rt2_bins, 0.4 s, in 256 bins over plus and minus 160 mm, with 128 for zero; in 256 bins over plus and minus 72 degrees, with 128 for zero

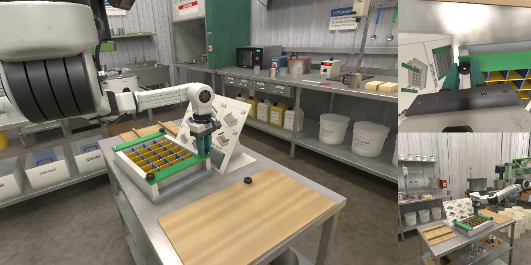R 745 269 106, 0 0 -100, -98 -22 0, 28. Base. Camera 331 -412 526, 46 79 -39, 85 -53 -7

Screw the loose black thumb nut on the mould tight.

0 128 128 128 128 128 46 255 128 128 128
